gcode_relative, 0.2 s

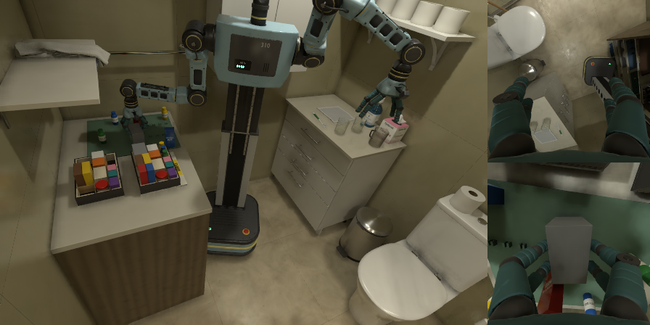R 58 -537 88, 0 0 -100, 53 -85 0, 52, tips 18 -34 131, 19 35 131, -19 35 131, -19 -33 131. L 326 465 461, 0 0 -100, 0 -100 0, 112, tips 19 66 131, 19 -66 131, -19 -66 131, -19 66 131. Base. Camera 1164 -81 863, -77 8 -64, 0 99 13

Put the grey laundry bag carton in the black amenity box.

T1 G91 G1 X0.2 Y-0.4 Z0.5 A0.0 B0.0 C0.0 S37.4
T2 G91 G1 X0.3 Y0.1 Z-0.1
